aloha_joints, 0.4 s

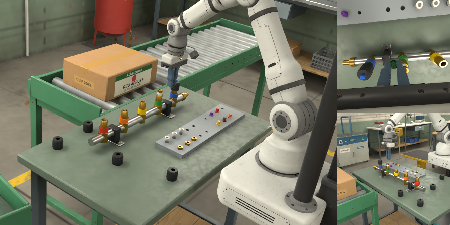R joints 11 32 99 0 50 -14, 598 -105 158, 0 0 -100, -6 100 0, 11. Torso joints 520. Base. Camera -378 1245 866, 52 -73 -45, -77 -63 12
[0.191, 0.550, 1.724, -0.007, 0.868, -0.242, 0.10, 0.520, 0.000, 0.000, 0.000]

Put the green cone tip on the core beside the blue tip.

[0.134, 0.609, 1.633, -0.002, 0.897, -0.189, 0.07, 0.520, 0.000, 0.000, 0.000]
